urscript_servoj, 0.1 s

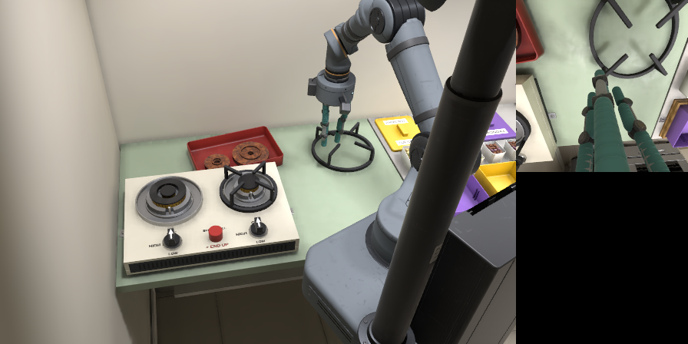R joints 64 -53 44 92 -14 51 -44, 534 -216 116, 0 0 -100, 35 -94 0, 34. Torso joints 795. Base. Camera -287 565 987, 62 -41 -67, -54 -84 1
servoj([1.1106, -0.9275, 0.7645, 1.6104, -0.2389, 0.8938, -0.7714])
rq_move(188)
set_torso([0.795])
set_base([0.000, 0.000, 0.0000])

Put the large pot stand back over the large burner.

servoj([1.1418, -0.8428, 0.8141, 1.5584, -0.2398, 0.8961, -0.9142])
set_base([0.000, 0.000, -0.0001])
